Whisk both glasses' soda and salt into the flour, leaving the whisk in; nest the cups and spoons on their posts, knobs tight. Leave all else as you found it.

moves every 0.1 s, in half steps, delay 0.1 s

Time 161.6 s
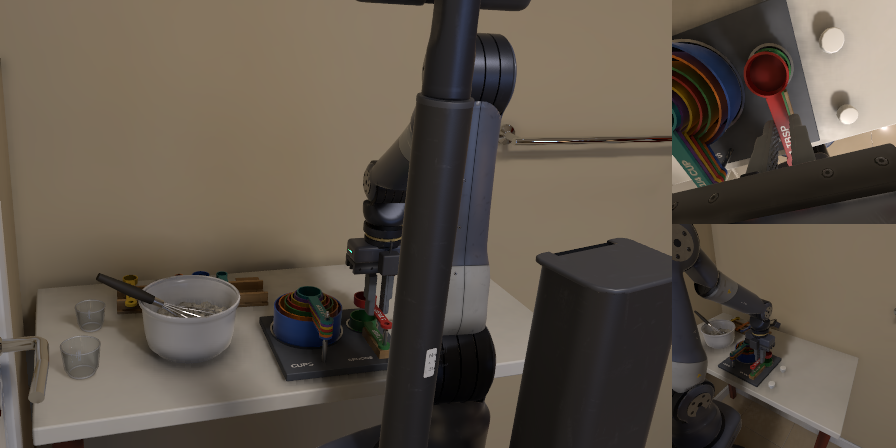C520 R528645537500600500595500531015e542532473

R500506498
hold
R500504500
R502508500
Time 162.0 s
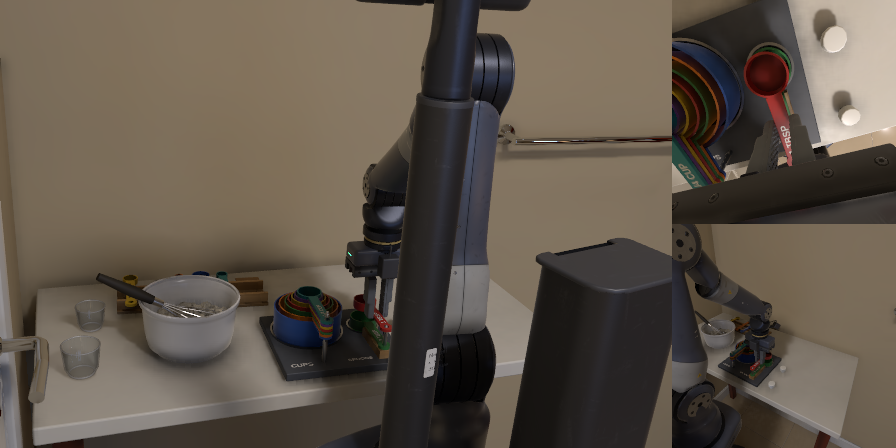C520 R528646537500600500595500531015e542532474

R502510500
R500510500
R500510500
R500510500
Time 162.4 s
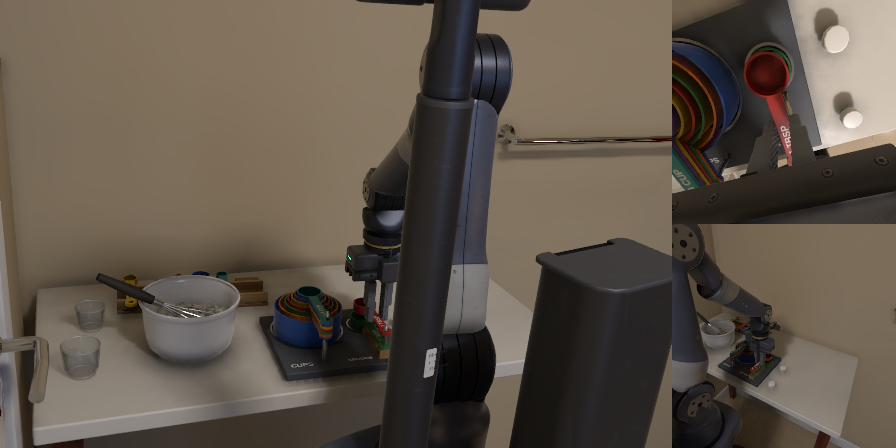C520 R528649537500600500595500531015e542532476

R502510500
R502512498
R500512498
R500498500
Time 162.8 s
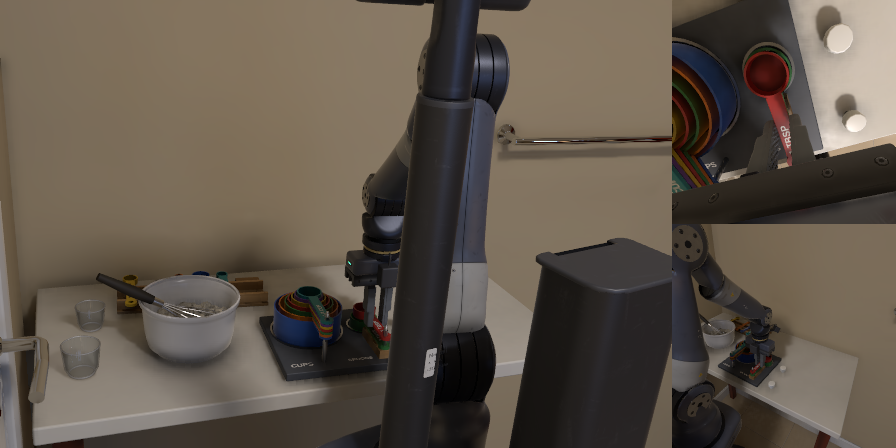C520 R528651537500600500595500531015e541533477

hold
hold
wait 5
R500498498
R500500498
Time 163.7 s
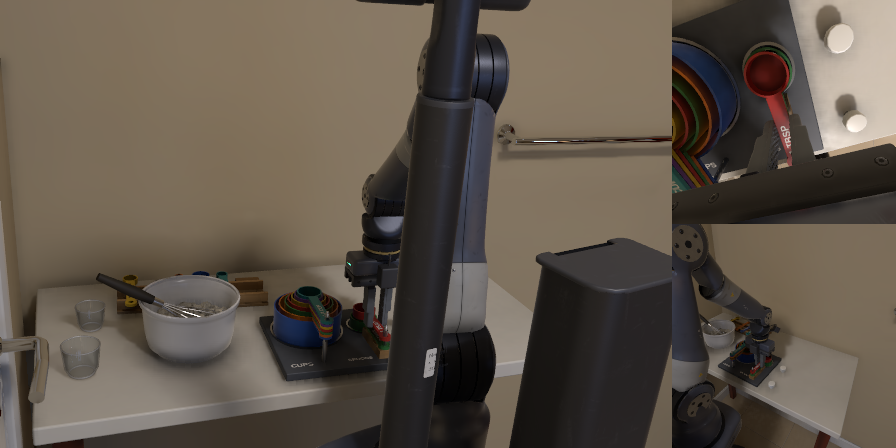C520 R528650537500600500595500531015e541533477

R500506500
R502512500498500498500
R502512500
hold
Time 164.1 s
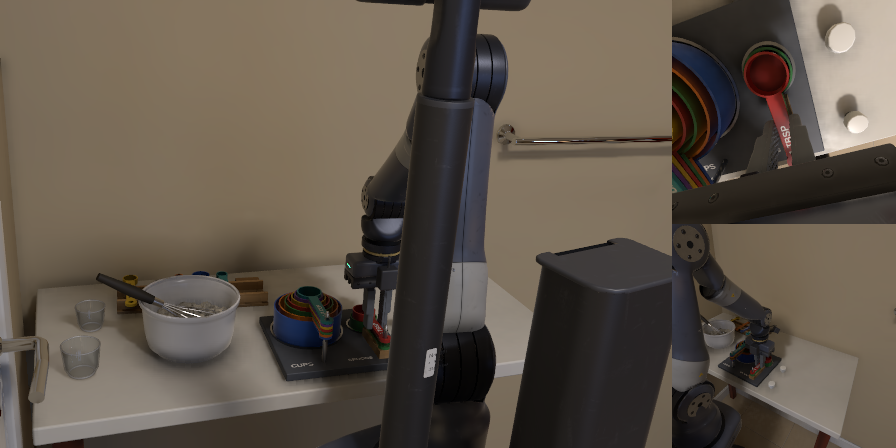C520 R528652537501600500595499531015e541533479

R500502498
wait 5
R500500500
hold
hold
R500500500500500500510
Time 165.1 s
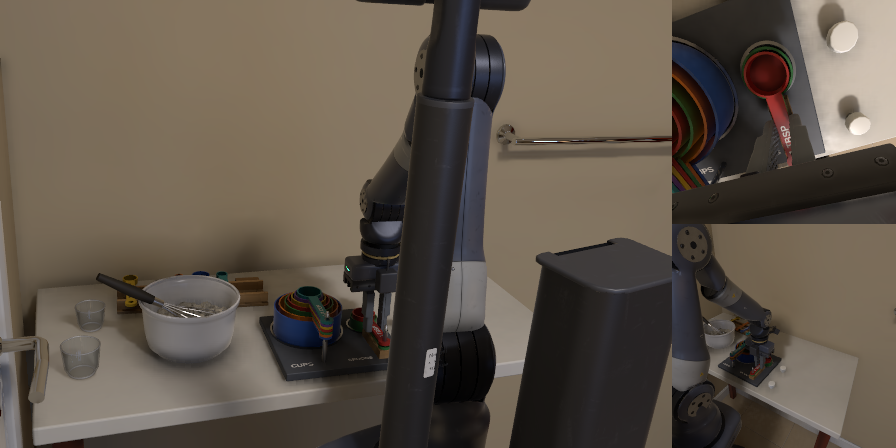C520 R527653537501600500595499531015e541533479

R500500500500500500509
hold
hold
hold
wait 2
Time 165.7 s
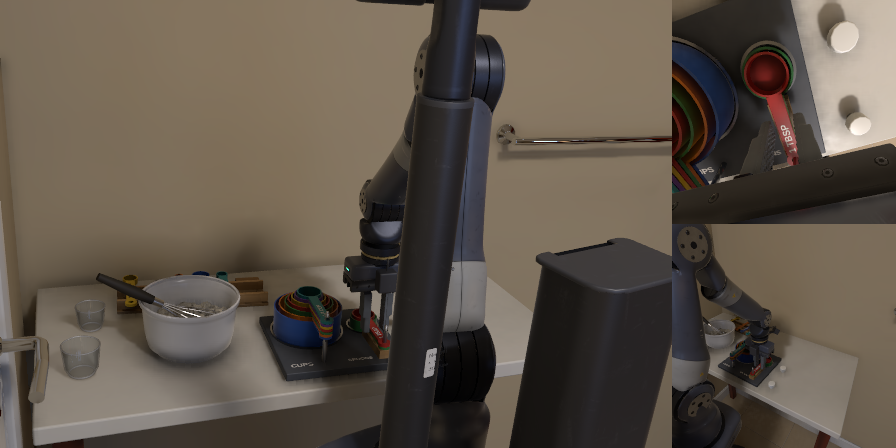C520 R527653537501600500595499531024e541533479

hold
R502488500
R498474502500500502510
R473450511
R444434525500502500500
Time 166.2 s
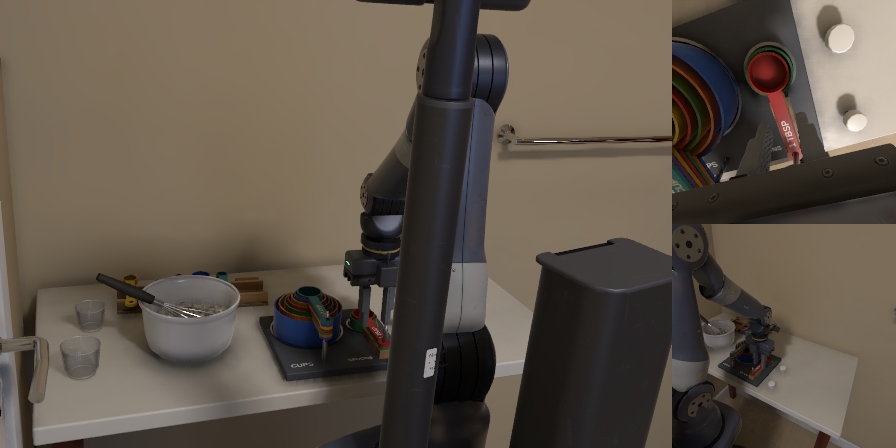C520 R527649537501600499595500531033e541533477

R414436540
R396448550500502500500
R383474556
R378498557
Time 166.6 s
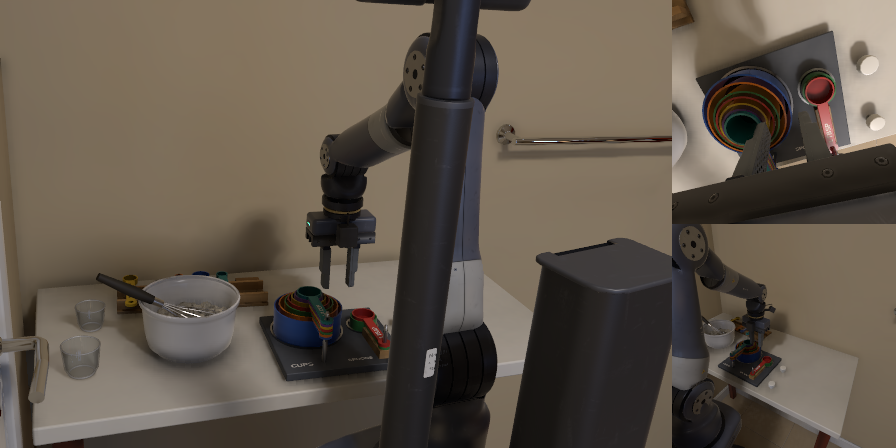C520 R504636548501600500596499529034e535534482

R378514559500502502500
R380522557
R376528557502502502500
R378528557502502502500
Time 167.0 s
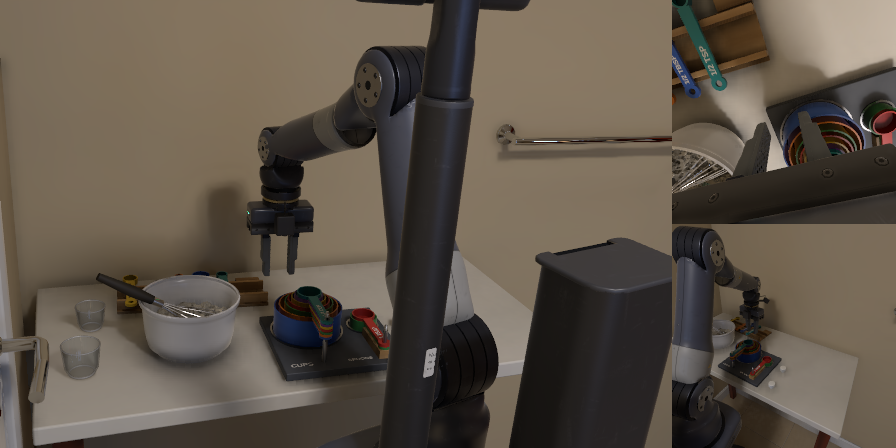C520 R480639558501600499596499528034e524540495

R378528559502502502500
R383526556
R403522546502502502500
R428518534
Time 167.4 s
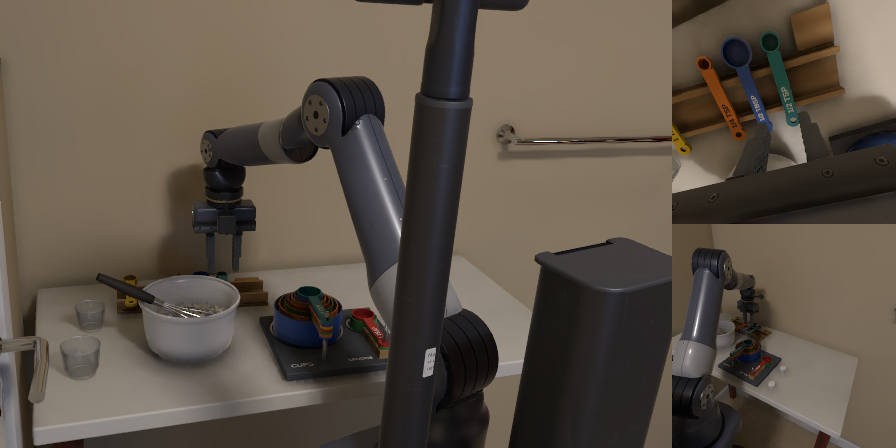C520 R454645570501600500596500527034e507553508

R463508519
R491502506
hold
R502500500500500500500
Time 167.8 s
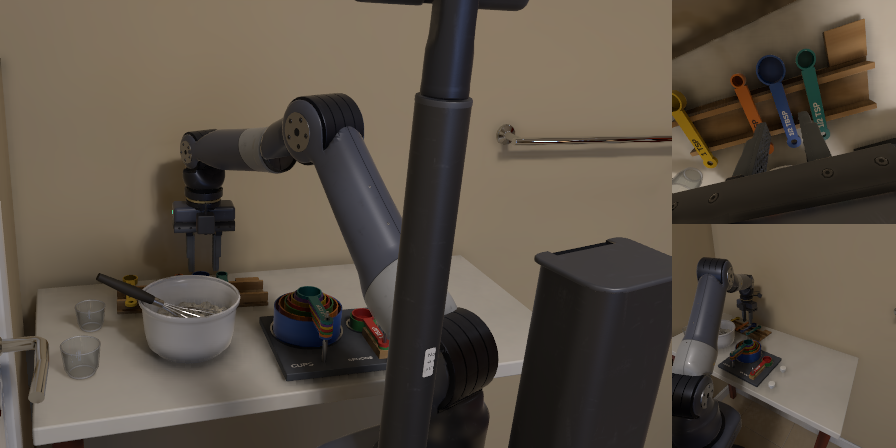C520 R447647573500600500596500526034e500561513

R502498500
hold
hold
hold
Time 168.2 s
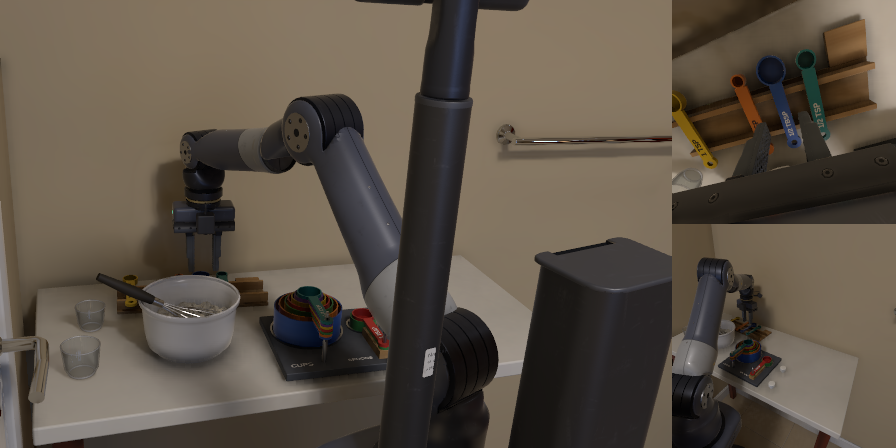C520 R447647574500600500596500526034e500561513

hold
R504496499
hold
hold
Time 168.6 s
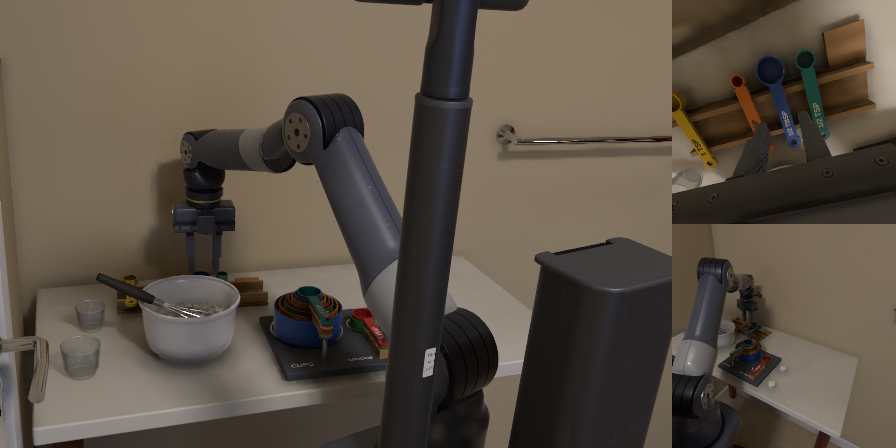C520 R447647574500600500596500526034e500561513

hold
hold
hold
hold
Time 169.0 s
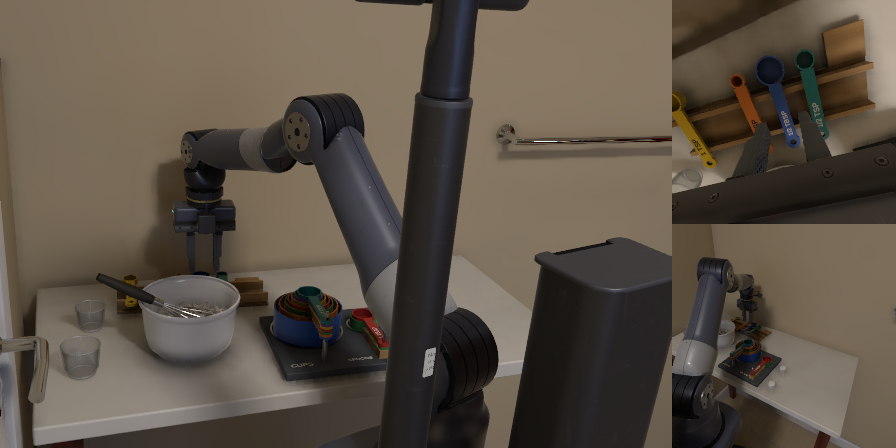C520 R447647574500600500596500526034e500561513

hold
hold
R500516498500500500496
R500534498
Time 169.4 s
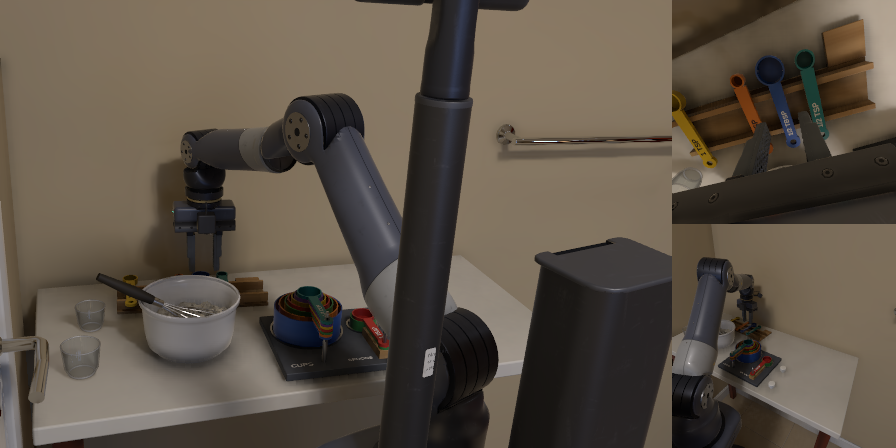C520 R447647574500600500596500526034e500561513

R500536498
R503528496
R502524498
R502520498
